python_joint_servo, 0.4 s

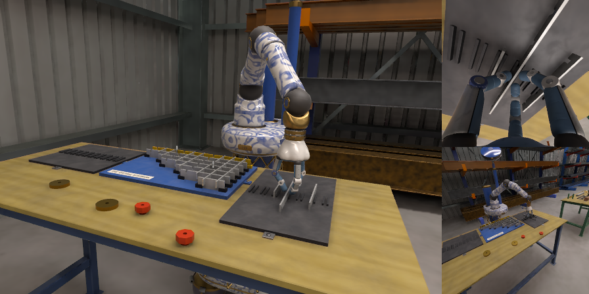R joints -21 53 14 81 -15 49 -49, 535 278 885, 0 0 -100, 1 100 0, 16, tips 0 -16 147, 14 8 146, -14 8 146. Torso joints 589. Base. Camera 1400 398 1207, -90 -36 -23, -38 93 3
arm.servo_j([-0.370, 0.922, 0.252, 1.406, -0.266, 0.849, -0.855])
arm.gripper.move(0.016)
arm.move_thumb(0.000, -0.016, 0.147)
arm.move_index(0.014, 0.008, 0.146)
arm.move_middle(-0.014, 0.008, 0.146)
torso.move(0.589)
base.move(0.000, 0.000, 0.000)

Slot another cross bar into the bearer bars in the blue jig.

arm.servo_j([-0.370, 0.924, 0.252, 1.408, -0.267, 0.844, -0.854])
arm.gripper.move(0.011)
arm.move_thumb(0.000, -0.012, 0.147)
arm.move_index(0.011, 0.006, 0.146)
arm.move_middle(-0.011, 0.007, 0.146)
